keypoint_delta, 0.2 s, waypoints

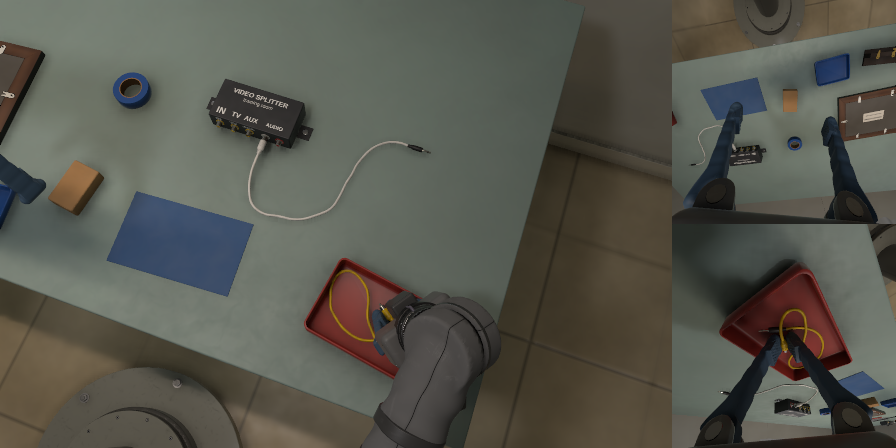R 55 872 153, -20 94 28, -82 0 -58, 9. L -437 664 312, 0 100 0, -79 0 62, 124. Camera 893, -2 95 32, 100 3 0

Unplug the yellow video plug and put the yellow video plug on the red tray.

R501500499508500509488500495 L501500500500500501499500500
